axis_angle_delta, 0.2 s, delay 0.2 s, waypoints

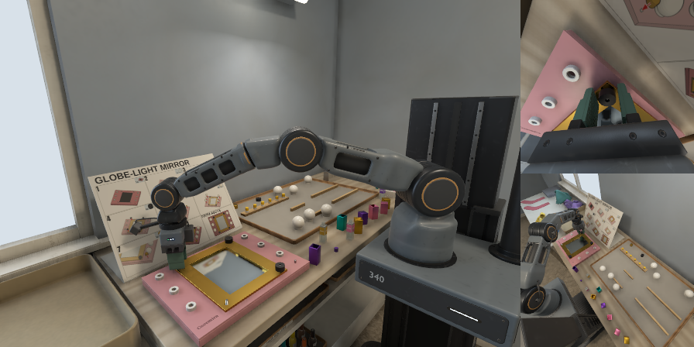R 482 -453 47, -1 0 -100, -58 -81 0, 33. Base. Camera 766 179 450, -66 -70 -25, -72 69 -3

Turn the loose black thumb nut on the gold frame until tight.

position: 0.0 0.0 0.0; rotation: 0.00 -0.01 1.00 50.2
base: 0.0 0.0 0.0
